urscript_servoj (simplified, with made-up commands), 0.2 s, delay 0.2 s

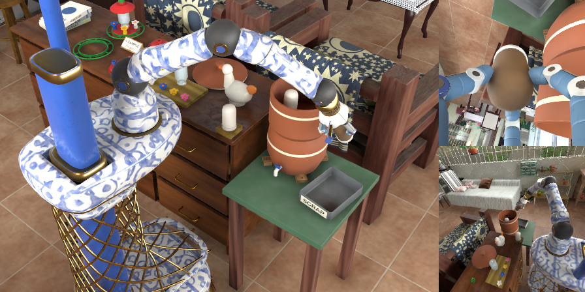R joints 66 53 15 77 28 36 -165, 505 -470 318, 55 0 -84, 6 100 4, 42, tips 0 -30 146, 23 15 145, -25 16 146. Torso joints 583. Base. Camera -713 -1103 1412, 54 52 -66, 68 -73 -1
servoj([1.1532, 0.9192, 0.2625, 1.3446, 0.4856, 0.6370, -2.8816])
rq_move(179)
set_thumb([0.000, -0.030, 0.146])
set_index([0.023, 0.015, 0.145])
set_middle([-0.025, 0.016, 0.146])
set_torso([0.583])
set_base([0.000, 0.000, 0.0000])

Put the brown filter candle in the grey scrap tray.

servoj([1.5269, 1.2714, 0.7291, 1.4202, 0.3343, 0.2881, -2.9715])
rq_move(206)
set_thumb([0.000, 0.001, 0.130])
set_index([-0.012, -0.008, 0.121])
set_middle([0.012, -0.007, 0.120])
set_torso([0.584])
